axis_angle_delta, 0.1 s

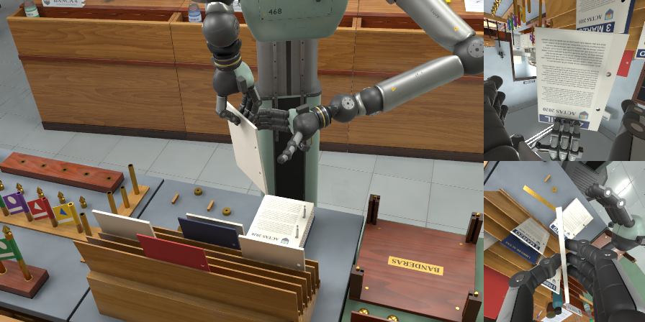R 484 -171 441, -4 11 -99, -47 88 12, 1, tips 0 -10 143, 23 8 146, 0 8 146, -23 8 146. L 447 -118 345, 36 -93 -9, 93 36 -1, 126, tips 0 93 134, 23 -90 136, 0 -91 136, -23 -91 136. Base. Camera 1560 -166 1165, -78 -1 -62, 4 100 -6

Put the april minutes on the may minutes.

right position: -1.7 1.2 -0.8; rotation: 0.42 0.34 -0.84 4.2; gripper: 0.0; thumb: 0.0 1.1 -0.4; index: 0.0 -0.9 -0.4; middle: 0.0 -1.2 -0.6; ring: 0.0 -0.8 -0.4
left position: 0.0 0.0 0.0; thumb: 0.0 0.0 0.0; index: 0.0 0.1 0.0; middle: 0.0 0.0 0.0; ring: 0.0 0.0 0.0
base: 0.0 0.0 0.0
